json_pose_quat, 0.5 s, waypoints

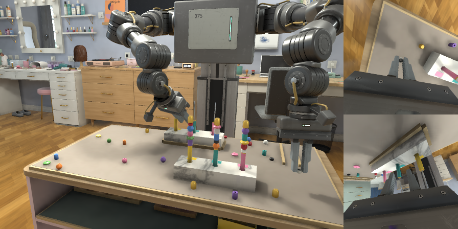R 454 -27 106, -63 33 -71, -47 -88 0, 32. L 653 320 73, 14 3 -99, 14 -99 -1, 12. Base. Camera 1298 206 355, -92 -31 -25, -32 95 0
{"right": {"position": [0.454, -0.027, 0.106], "rotation": [0.092, -0.897, 0.222, 0.372], "gripper": 0.032}, "left": {"position": [0.653, 0.320, 0.073], "rotation": [0.008, -0.995, -0.071, -0.070], "gripper": 0.012}, "base": [0.000, 0.000, 0.000]}

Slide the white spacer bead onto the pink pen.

{"right": {"position": [0.507, -0.103, 0.169], "rotation": [0.013, -0.987, 0.086, 0.139]}, "left": {"position": [0.537, 0.194, 0.170], "rotation": [0.007, -0.993, -0.097, -0.068], "gripper": 0.010}}
